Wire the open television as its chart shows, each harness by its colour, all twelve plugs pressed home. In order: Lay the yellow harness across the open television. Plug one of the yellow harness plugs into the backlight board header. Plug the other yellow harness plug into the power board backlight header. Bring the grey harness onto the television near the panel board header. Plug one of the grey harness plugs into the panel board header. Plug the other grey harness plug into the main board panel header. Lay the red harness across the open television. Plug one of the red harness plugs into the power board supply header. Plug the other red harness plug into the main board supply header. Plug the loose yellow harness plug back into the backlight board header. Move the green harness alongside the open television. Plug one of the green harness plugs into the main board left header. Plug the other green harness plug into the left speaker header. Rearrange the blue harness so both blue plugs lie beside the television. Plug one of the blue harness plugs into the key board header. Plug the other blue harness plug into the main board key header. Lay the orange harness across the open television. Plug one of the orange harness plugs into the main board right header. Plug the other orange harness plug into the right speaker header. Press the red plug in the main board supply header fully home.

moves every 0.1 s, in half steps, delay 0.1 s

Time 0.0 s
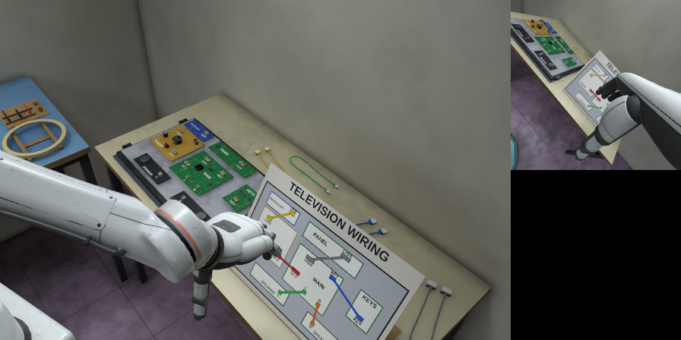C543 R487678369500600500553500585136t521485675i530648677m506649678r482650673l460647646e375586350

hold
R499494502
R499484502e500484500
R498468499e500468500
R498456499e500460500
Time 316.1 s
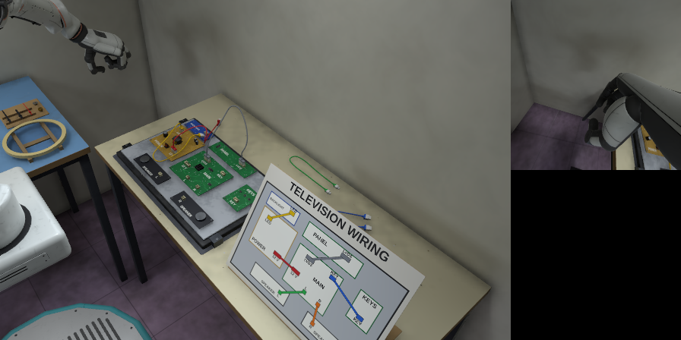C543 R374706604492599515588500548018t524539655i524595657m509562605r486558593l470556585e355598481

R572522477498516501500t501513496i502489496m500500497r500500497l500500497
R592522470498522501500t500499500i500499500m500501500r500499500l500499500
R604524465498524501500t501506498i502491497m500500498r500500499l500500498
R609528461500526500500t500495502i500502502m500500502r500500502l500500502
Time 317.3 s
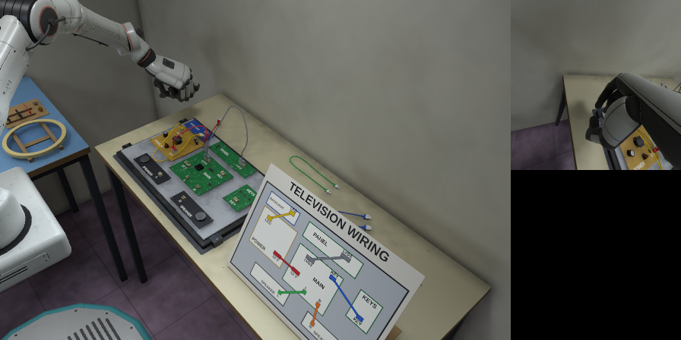C543 R440724584499598517600502496010t525544654i525589656m509562605r486557594l470555584e382609483

R607526460503526497500
R601526462505524496500
R579532470503518495500
R555536478502514496500
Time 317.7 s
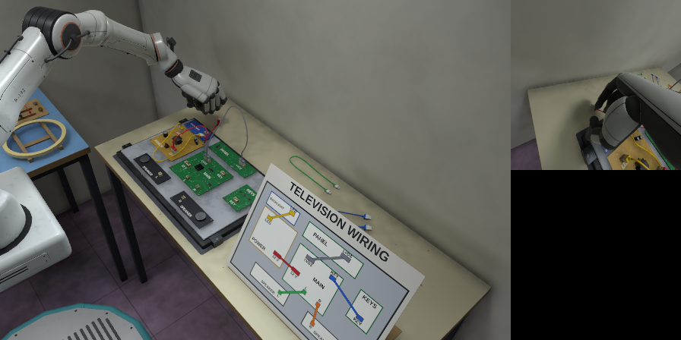C543 R463730576503598519598501478010t525544654i525589656m509562605r486557594l470555584e391618483

R529532488
R509522495
R500510497
R497502497502502499500
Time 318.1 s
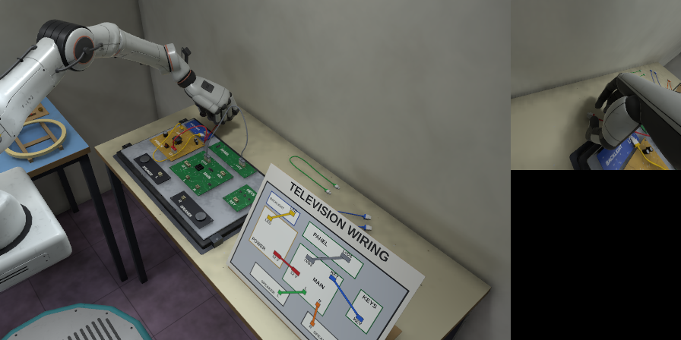C543 R469736574505598520597500474010t525544654i525589656m509562605r486557594l470555584e394622484

R499498498
hold
R500500497
R501508502
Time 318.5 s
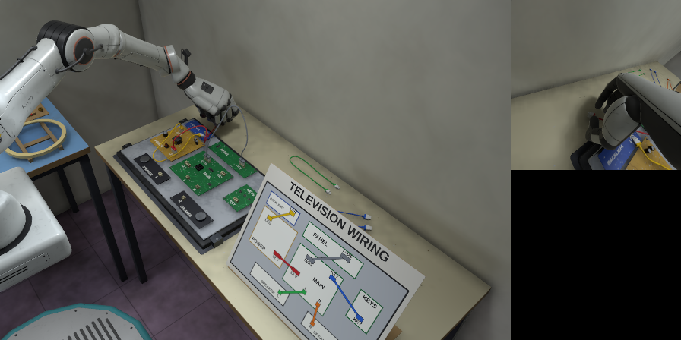C543 R469737574506598520596500473010t525544654i525589656m509562605r486557594l470555584e393623484

R503518503
R501522502
R500520500
R500512500
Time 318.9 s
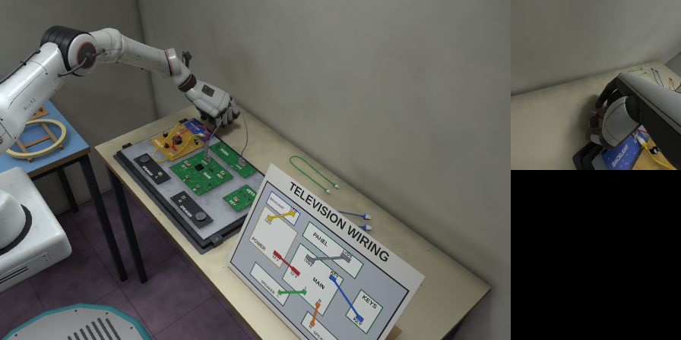C543 R470741575505598520596500473010t525544654i525589656m509562605r486557594l470555584e394628485

R499508498
hold
R500498497
R500498497
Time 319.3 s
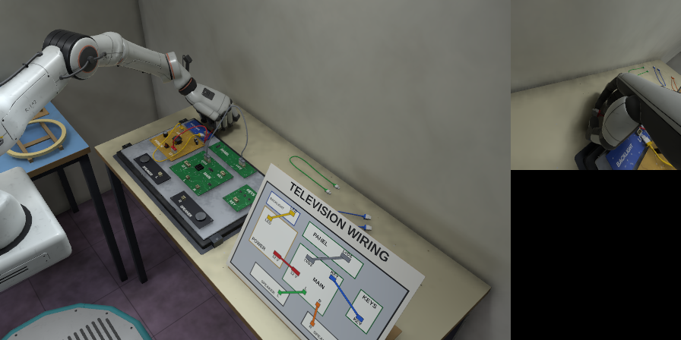C543 R469743575505598520596500473010t525544654i525589656m509562605r486557594l470555584e394629485

hold
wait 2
R499496496
hold
hold
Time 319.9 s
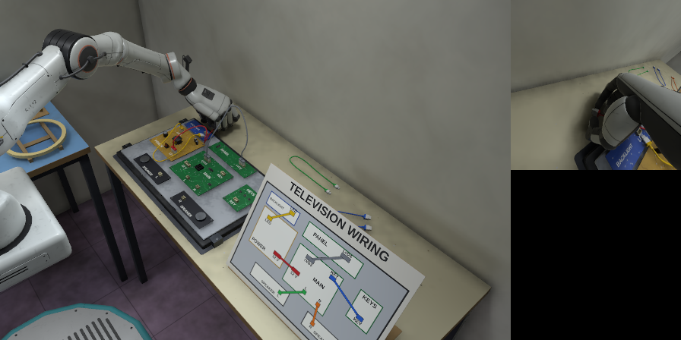C543 R469743575506598520596500473010t525544654i525589656m509562605r486557594l470555584e394628485

hold
Rt500506500i500495500
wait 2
Rt500502500i501495500
Rt500502500i501495500
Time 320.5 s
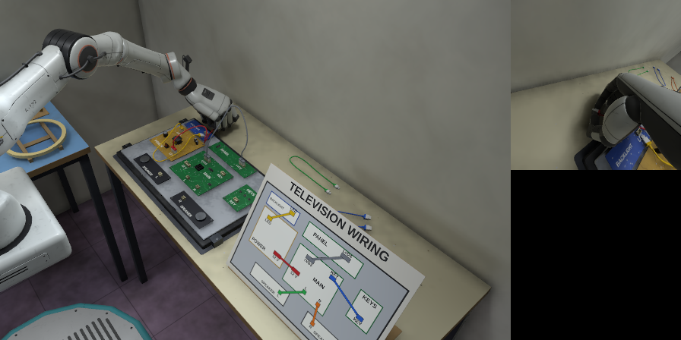C543 R469743575506598520596500473002t525550654i525585657m509561605r486557594l470555584e394628485

Ri501495500
Rt499503500i500495500
Rt500503500i500495500
Rt500504500i500495500
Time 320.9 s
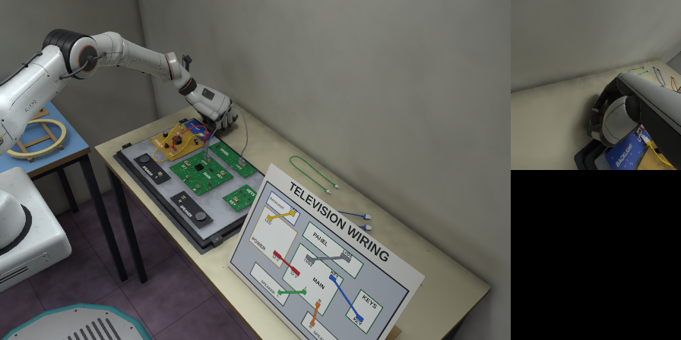C543 R469743575506598520596500473000t524552654i526580657m509561605r486557594l470555584e394628485

Rt500500499i500498498r500500499
Rt501503498i501497497m500501497r500500496l500500497
Rt501505497i501495496m500500495l501500496
Rr500500496
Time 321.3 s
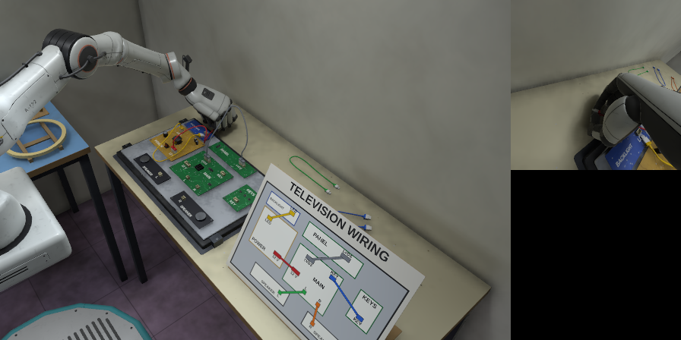C543 R469743575506598520596500473000t524552654i526578656m509562603r486557592l470556583e394628485

Ri501495498m500500495r500500496l501501496
Rm500500496r500500496
Rm500500496r500500496l501501497
Rt501505498i501495498m500500496r499501496l500501497
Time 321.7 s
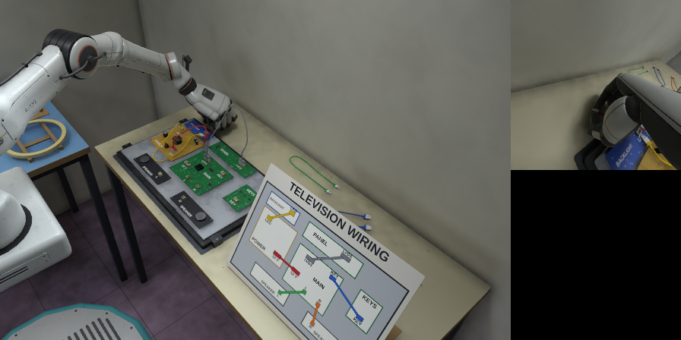C543 R469743575506598520596500473000t524553654i527578656m509562597r486557587l470557578e394628485

hold
Rm500500496r500501496l500501497
R502496499m500500496r500501497l500501497
R507498502503500500500
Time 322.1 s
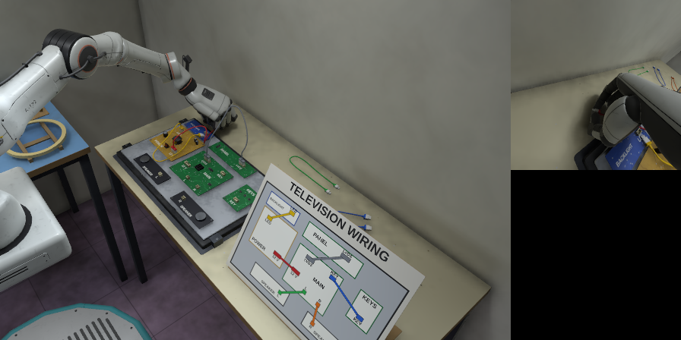C543 R469743575506598520596500473000t524553654i527578657m509562593r486558583l470558575e394628485

R514496507506502498500m500502498r499502498l500501498
R522494513510504497500
R528492521515506496500
R534496521516506494500m500501499r500502499
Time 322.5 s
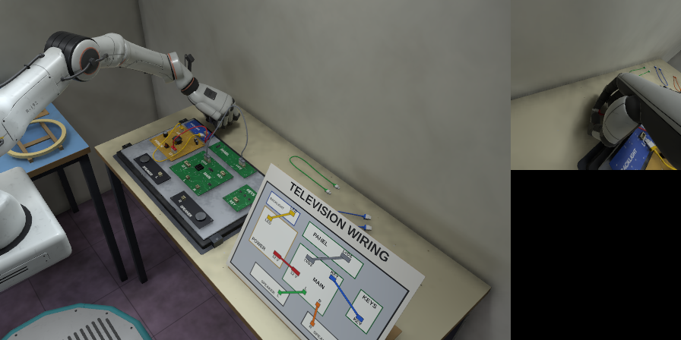C543 R474742578508596525596500471000t525553654i527578657m509564590r486560580l469559572e396632485

R534498521519506492500
R529500520522508492500
R523502515519506495500
R516502510513504494500
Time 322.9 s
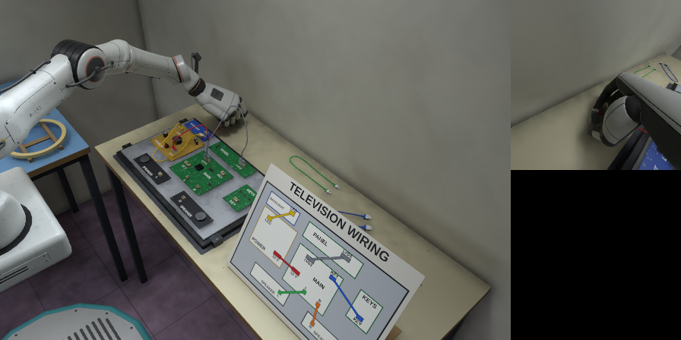C543 R481743584513592538594500466000t525553654i527578657m509564589r486561579l469559572e397636485

R511500507509502495500
R504498502
hold
hold
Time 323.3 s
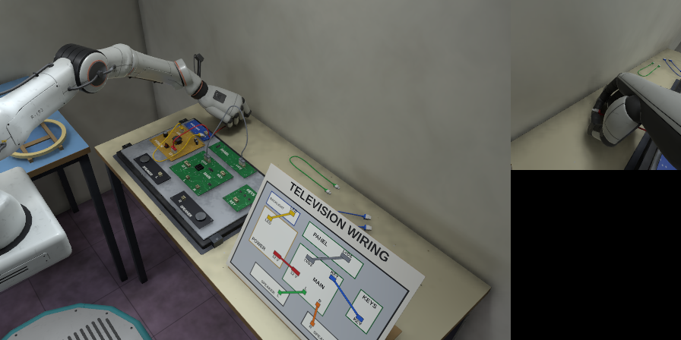C543 R483743585516589542594500465000t525553654i527578657m509564589r486561579l469559572e398637485

hold
Rt500503499i500497498
Rt500501500i500499500
R496496498t500499500i500501500
R493496498t500498500i500502500
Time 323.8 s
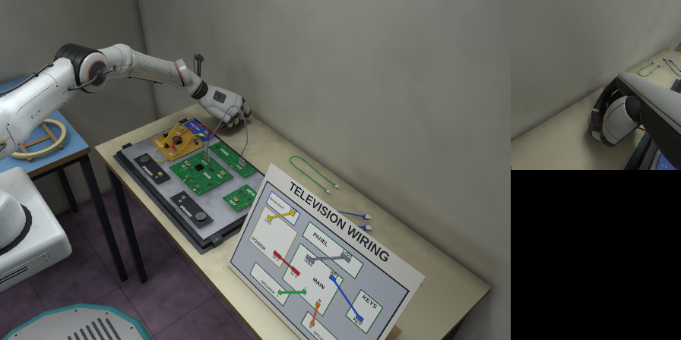C543 R483743585516589542594500465000t524553654i526578657m509564589r486561579l469559572e397637485

R494498499t500498500
R494498499t500497500i500503500
R494498499t500492500i499509500m500498505r500499502l500499502
R494496499t500487500i498514499m500499508r500497509l501497507
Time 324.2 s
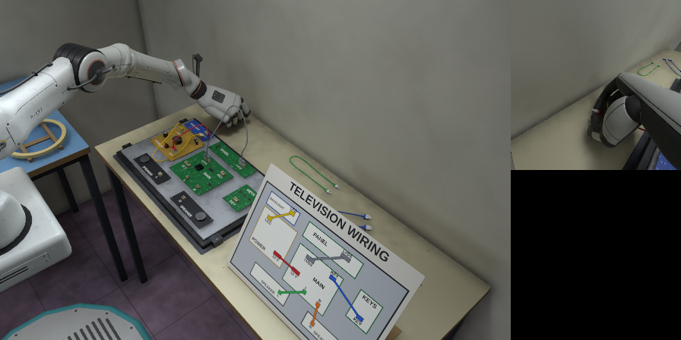C543 R481743586516589542594500465002t524549654i526581657m509564589r486561579l469559572e397637485

R494496499t500490501i498511500m500499508r500499507l501498505
R493496498t500495500m500500509r500499504l500500506
R492492496504502499500m500499508r500497505l501499505
R491488492510502497500m500499506r500497505l501499506
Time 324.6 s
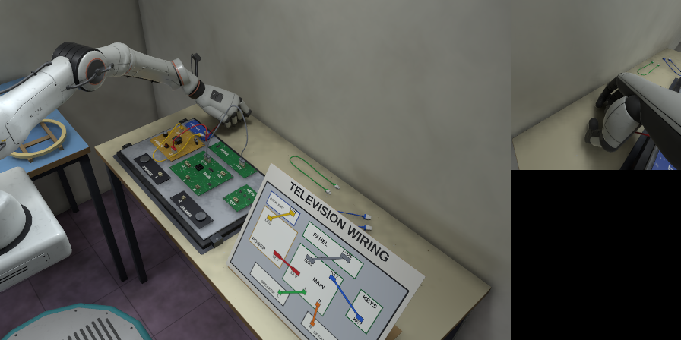C543 R480743586516589543594500465018t524538654i524594657m509563601r486559587l469557579e396635485

R486486480512502495500
R483486470510502497500m500500502r500500502
R488490476506502498500r500501502l500500501
hold
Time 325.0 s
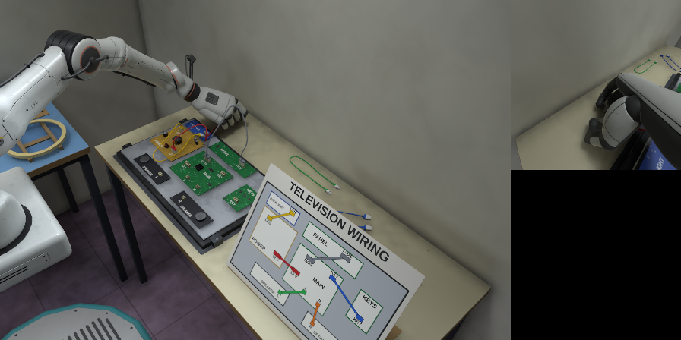C543 R477740582519585549593500463018t524538654i524594657m509562605r486556592l470556584e395626484

hold
hold
hold
hold
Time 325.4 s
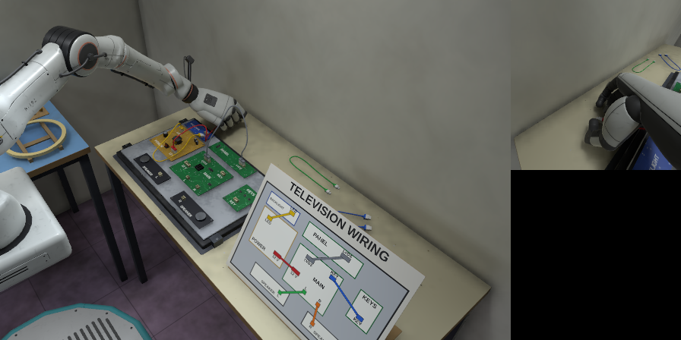C543 R477740582520585549593500463018t524538654i524594657m509562606r486557593l470556585e395626484

hold
hold
hold
hold
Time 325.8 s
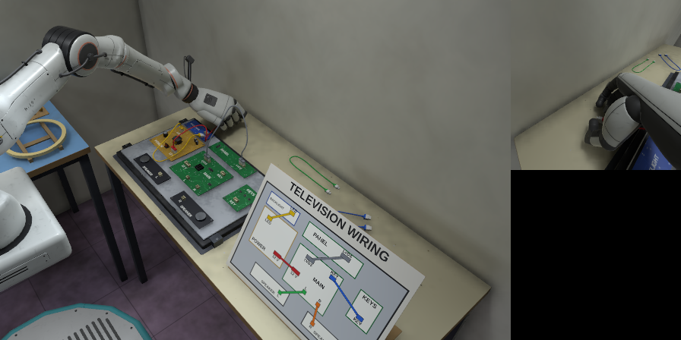C543 R477740582520585549593500463018t524538654i524594657m509562606r486557593l470556585e395626484

hold
hold
hold
hold
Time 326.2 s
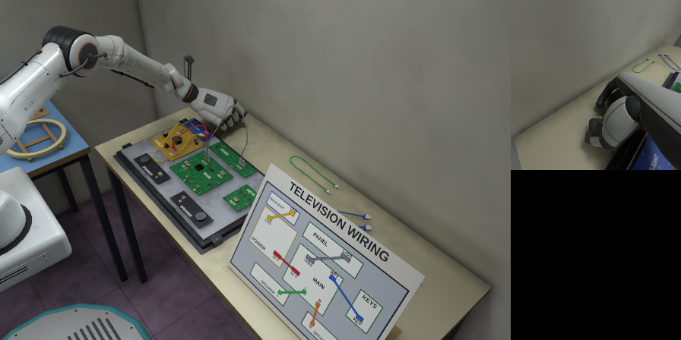C543 R477740582520585549593500463018t524538654i524594657m509562606r486557593l470556585e395626484

R492498491493498504500t500502501i500498500
R487502485487498506500t500505501i500495500
R486504483485498507500t500505500
R487510485487498506500i500495500
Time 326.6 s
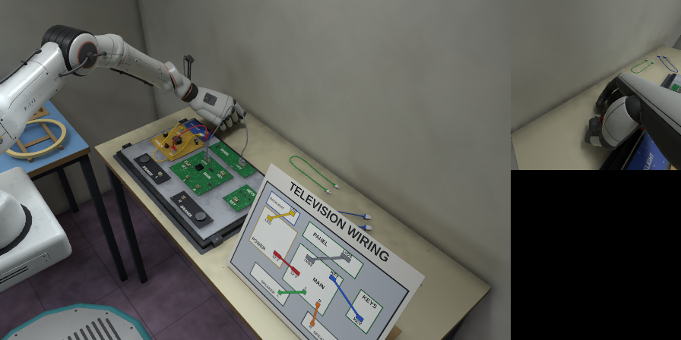C543 R476740580517588545593500464015t524540655i524592657m509562606r486557593l470556585e395626484

R491512486t500502500i500497500
R494512490t500502500
Rt500502500
Rt500500499i500497499m500500499
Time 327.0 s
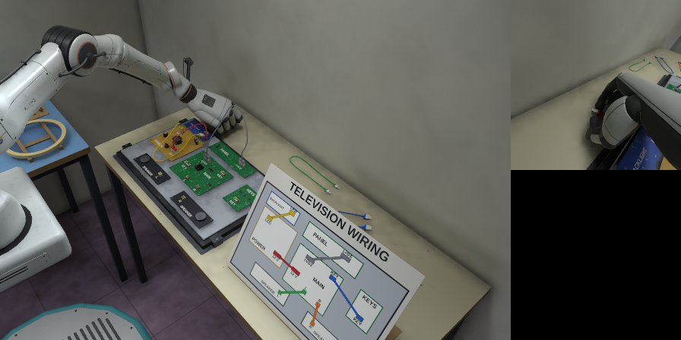C543 R474744578515591540593500465009t524545655i525588657m509562606r486557593l470556585e395626484

Rt500501500i500499500m499500500
R499498498
hold
hold
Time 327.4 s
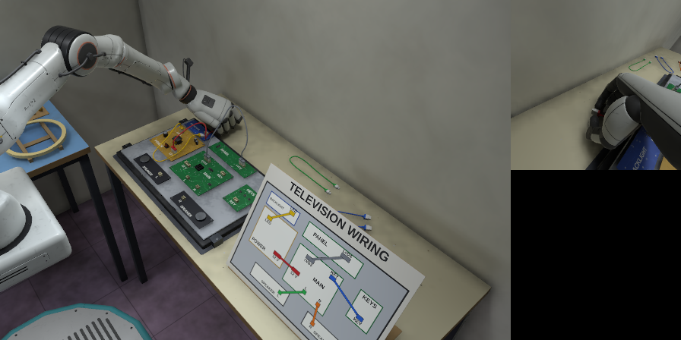C543 R474744578515591540594500465007t524546655i525587657m509562605r486557593l470556585e394626484

hold
R502496496507492496500
R501496494516482494500
R498498491519480495500
